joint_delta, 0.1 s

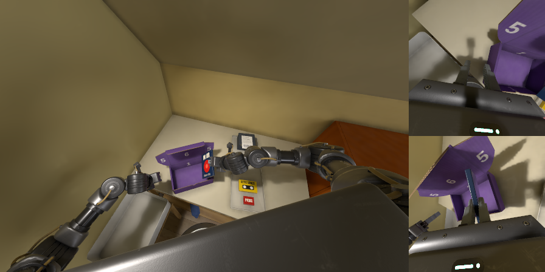R joints 38 43 -79 117 -22 -53 122, 458 -140 207, 53 35 -77, -6 -89 -44, 10. L joints 17 28 -42 104 -49 -65 101, 467 178 139, 43 -10 -90, 6 -99 14, 30. Torso joints 946. Base. Camera 123 -19 876, 61 -15 -78, -24 -97 0

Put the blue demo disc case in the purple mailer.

R508411487475489460503497 L499501501501500500500500 B500500500
